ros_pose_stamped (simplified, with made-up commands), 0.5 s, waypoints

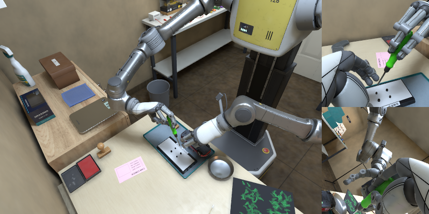R 620 -17 173, -11 71 -70, -57 53 63, 2, tips 21 61 123, 27 79 138, 5 79 139, -11 43 71. L 560 61 127, 0 -54 -84, -100 1 0, 63, tips 12 -11 134, 25 -91 135, 7 -91 135, -11 -44 71. Base. Camera 919 392 777, -40 -59 -70, -77 63 -8
right_pose: {position: {x: 0.6201, y: -0.0166, z: 0.1726}, orientation: {x: -0.299, y: 0.871, z: 0.382, w: 0.069}}
right_gripper: {position: 0.0021}
right_thumb: {thumb_x: 0.0212, thumb_y: 0.0607, thumb_z: 0.1233}
right_index: {index_x: 0.0274, index_y: 0.0793, index_z: 0.1378}
right_middle: {middle_x: 0.0049, middle_y: 0.0787, middle_z: 0.1387}
right_ring: {ring_x: -0.0112, ring_y: 0.0435, ring_z: 0.0712}
left_pose: {position: {x: 0.5597, y: 0.0615, z: 0.1275}, orientation: {x: 0.676, y: -0.681, z: 0.199, w: 0.199}}
left_gripper: {position: 0.0630}
left_thumb: {thumb_x: 0.0122, thumb_y: -0.0114, thumb_z: 0.1337}
left_index: {index_x: 0.0252, index_y: -0.0905, index_z: 0.1355}
left_middle: {middle_x: 0.0069, middle_y: -0.0906, middle_z: 0.1351}
left_ring: {ring_x: -0.0109, ring_y: -0.0438, ring_z: 0.0708}
base: {forward: 0.0000, left: 0.0000, turn_left: 0.000}

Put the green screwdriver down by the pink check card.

right_pose: {position: {x: 0.6201, y: -0.0167, z: 0.1726}, orientation: {x: -0.299, y: 0.871, z: 0.383, w: 0.068}}
right_gripper: {position: 0.0000}
right_thumb: {thumb_x: 0.0266, thumb_y: 0.0840, thumb_z: 0.1041}
right_index: {index_x: 0.0238, index_y: 0.0600, index_z: 0.1336}
right_middle: {middle_x: 0.0058, middle_y: 0.0590, middle_z: 0.1331}
right_ring: {ring_x: -0.0113, ring_y: 0.0435, ring_z: 0.0712}
left_pose: {position: {x: 0.6083, y: 0.0574, z: 0.1779}, orientation: {x: 0.598, y: -0.599, z: 0.374, w: 0.380}}
left_gripper: {position: 0.0632}
left_thumb: {thumb_x: 0.0119, thumb_y: -0.0114, thumb_z: 0.1336}
left_index: {index_x: 0.0251, index_y: -0.0904, index_z: 0.1355}
left_middle: {middle_x: 0.0069, middle_y: -0.0904, middle_z: 0.1350}
left_ring: {ring_x: -0.0108, ring_y: -0.0437, ring_z: 0.0702}
base: {forward: 0.0001, left: 0.0000, turn_left: 0.000}
